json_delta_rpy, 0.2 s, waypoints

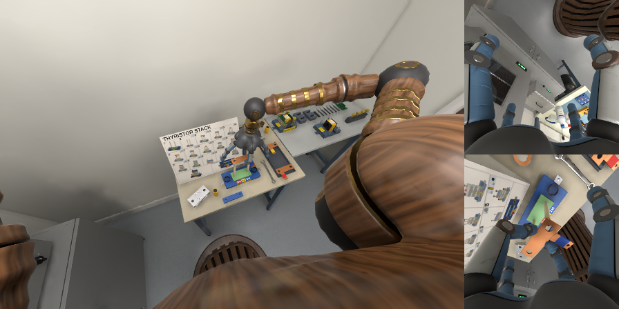R 484 -256 202, -5 7 -100, -97 23 6, 29, tips 0 -25 178, 115 0 177, 0 24 178, -116 0 177. L 127 525 514, 0 0 -100, 0 -100 0, 195, tips 0 110 179, 110 0 179, 0 -110 179, -110 0 179. Base. Head -22 55. Camera 102 -28 851, 53 -22 -82, -38 -93 0

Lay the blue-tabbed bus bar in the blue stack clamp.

{"right": {"position": {"x": 0.3, "y": 0.2, "z": -1.7}, "rotation": {"roll": 0.5, "pitch": -0.1, "yaw": 0.0}, "grip": 0.08, "thumb": {"thumb_x": 0.0, "thumb_y": 13.1, "thumb_z": -6.6}, "index": {"index_x": 0.1, "index_y": 0.0, "index_z": -0.1}, "middle": {"middle_x": 1.1, "middle_y": -19.2, "middle_z": -10.2}, "ring": {"ring_x": 0.1, "ring_y": 0.0, "ring_z": 0.1}}, "left": {"position": {"x": 0.8, "y": 0.5, "z": -0.2}}, "base": {"forward": 0.0, "left": 0.1, "turn_left": 0.0}, "head": {"pan": 0.1, "tilt": 0.0}}
